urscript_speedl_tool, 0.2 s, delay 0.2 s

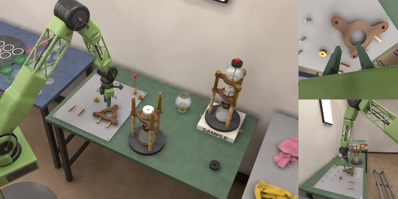R -201 1490 1496, -4 100 -8, 40 -6 -91, 42. Base. Camera 1556, 2 69 72, 100 -4 0

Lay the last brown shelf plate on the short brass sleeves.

speedl(in_tool([-0.003, -0.002, 0.014, 0.00, 0.00, 0.00]), a=5)
rq_move(153)
set_base([0.000, 0.000, 0.00])
